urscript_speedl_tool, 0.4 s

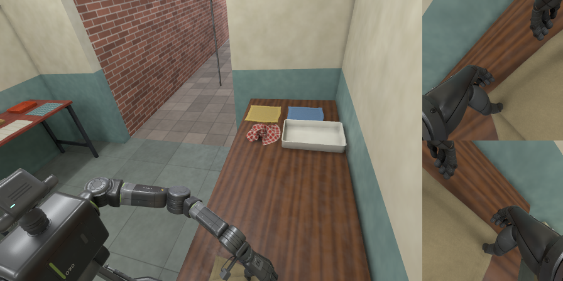R -16 920 187, -6 100 1, 98 6 -18, 59, tips 15 10 124, 21 84 126, 4 84 125, -13 84 122, -28 86 110. L 49 918 368, -5 100 3, -88 -6 47, 59, tips 15 -10 124, 21 -84 125, 4 -84 125, -13 -84 122, -28 -87 109. Base. Camera 986, -8 58 81, 99 13 0

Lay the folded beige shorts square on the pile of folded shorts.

speedl(in_tool([-0.012, -0.035, -0.101, -0.10, 0.01, -0.05]), a=5) # right
rq_move(101) # right
set_thumb([0.000, 0.004, 0.000]) # right
set_index([0.000, -0.003, 0.000]) # right
set_middle([0.000, -0.003, 0.000]) # right
set_ring([0.000, -0.004, 0.000]) # right
set_little([0.000, -0.002, 0.000]) # right
speedl(in_tool([-0.017, 0.039, -0.103, 0.12, 0.00, 0.02]), a=5) # left
rq_move(101) # left
set_thumb([0.000, -0.003, 0.000]) # left
set_index([0.000, 0.003, 0.000]) # left
set_middle([0.000, 0.003, 0.000]) # left
set_ring([0.000, 0.003, 0.000]) # left
set_little([0.000, 0.003, 0.000]) # left
set_base([0.000, 0.000, 0.000])
